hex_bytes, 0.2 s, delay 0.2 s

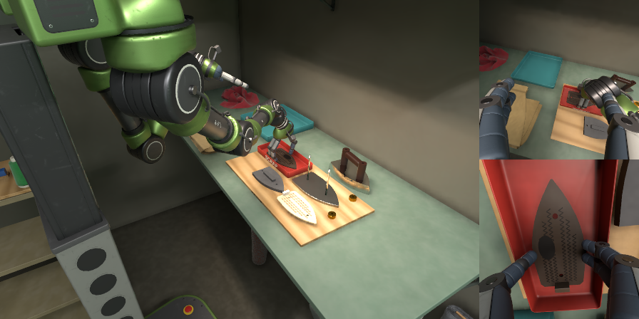R 153 711 1112, 0 100 0, -89 0 -46, 67, tips 0 -43 146, 12 42 147, -12 42 147. L -45 387 1140, 65 58 50, 61 -1 -79, 126, tips 0 75 145, 12 -74 147, -12 -74 147. Base. Camera 1646, -2 55 84, 100 4 0

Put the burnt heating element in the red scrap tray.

80380676F8008008006F3800800800800800800800800800800800800800800800000800800800800800800800800800800800800
